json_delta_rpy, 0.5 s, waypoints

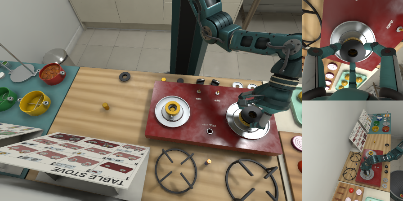R 295 519 118, 1 0 -100, -91 -41 -1, 66, tips 0 -42 152, 36 21 152, -35 20 152. Base. Camera 680 435 654, -33 -38 -87, -65 75 -8

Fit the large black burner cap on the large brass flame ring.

{"arm": {"position": {"x": -0.2, "y": 0.4, "z": -9.0}, "rotation": {"roll": -0.3, "pitch": 0.3, "yaw": -0.1}, "grip": 0.42, "thumb": {"thumb_x": 0.0, "thumb_y": -0.1, "thumb_z": 0.0}, "index": {"index_x": 0.0, "index_y": 0.0, "index_z": -0.1}, "middle": {"middle_x": 0.0, "middle_y": -0.5, "middle_z": 0.0}}}
